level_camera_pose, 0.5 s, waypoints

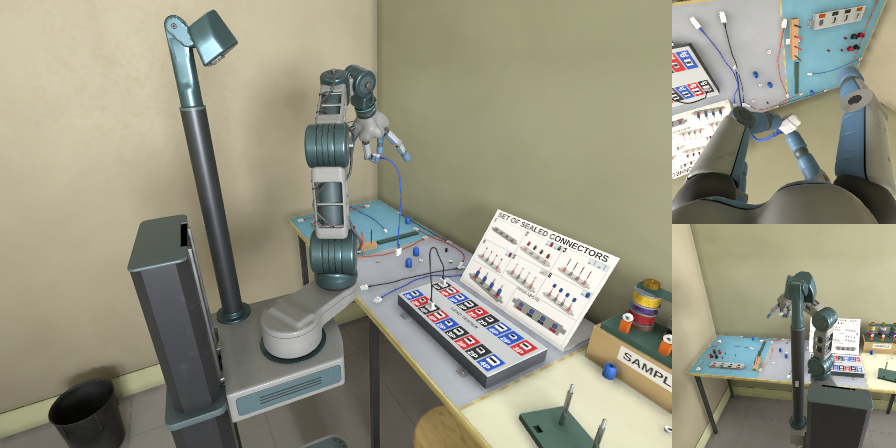R 118 271 1149, 23 86 44, 43 -50 75, 16, tips 0 -17 157, 97 0 156, 0 18 157, -97 0 156. Base. Camera 731, -2 40 92, 100 5 0
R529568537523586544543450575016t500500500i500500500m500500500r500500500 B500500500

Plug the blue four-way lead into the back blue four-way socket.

R506569513524579557557441558001t500505498i501500499m500490495r499500500
